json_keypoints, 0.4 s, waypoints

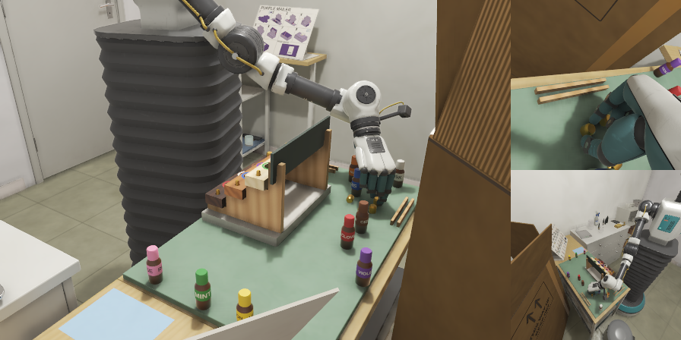R 582 -241 33, 0 0 -100, 47 -88 0, 7, tips 15 31 124, 15 62 126, 7 43 74, -10 40 66, -21 39 60. Base. Camera 577 -1140 513, -27 86 -43, 95 30 0
{"arm": {"points": [581.8, -240.9, 152.8, 575.4, -229.3, 32.8, 588.1, -253.2, 32.9], "thumb": [15.2, 30.7, 124.3], "index": [15.2, 62.3, 125.8], "middle": [6.5, 43.2, 74.0], "ring": [-9.5, 40.0, 66.2], "little": [-21.3, 39.1, 59.5]}, "base": [0.0, 0.0, 0.000]}

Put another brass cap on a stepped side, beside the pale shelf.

{"arm": {"points": [582.3, -241.5, 149.7, 577.7, -233.0, 29.7, 587.1, -250.7, 29.8], "thumb": [15.2, 35.7, 123.5], "index": [15.8, 54.3, 124.0], "middle": [6.5, 43.2, 73.0], "ring": [-9.5, 40.0, 65.2], "little": [-20.9, 39.2, 59.3]}}
